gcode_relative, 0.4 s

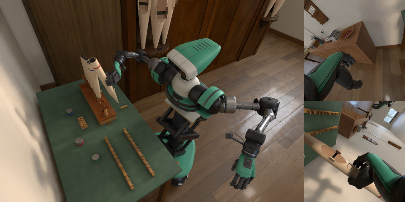R 471 -285 402, 96 -3 -27, 2 100 -7, 36, tips 16 21 124, 21 72 125, 5 72 125, -12 71 121, -28 68 109. L 303 537 283, 0 -1 -100, -87 -49 0, 62, tips 15 -9 125, 21 -85 126, 4 -86 125, -12 -86 122, -26 -84 111. Base. Camera 850 509 1093, -50 -51 -70, -75 66 6

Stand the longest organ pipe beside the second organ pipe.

T1 G91 G1 X6.6 Y-67.2 Z30.8 A0.9 B-12.0 C-4.9 S21.1
